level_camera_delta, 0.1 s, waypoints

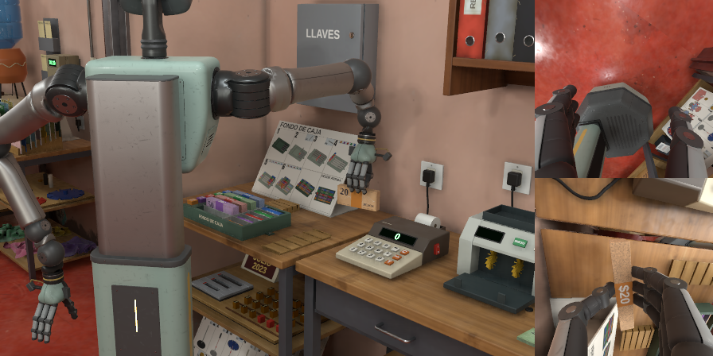R 306 591 2035, -10 99 -13, -59 -17 -79, 18, tips 0 -19 144, 23 17 146, 0 17 146, -23 17 147. L -636 944 1767, 0 100 0, 39 0 92, 126, tips 0 76 145, 23 -74 147, 0 -74 147, -23 -74 147. Base. Camera 1518, 0 26 96, 100 0 0

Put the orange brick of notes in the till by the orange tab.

R488471500499481501486t500524489i500486495m500485495r500485494 L500500500500500500500 B500500500
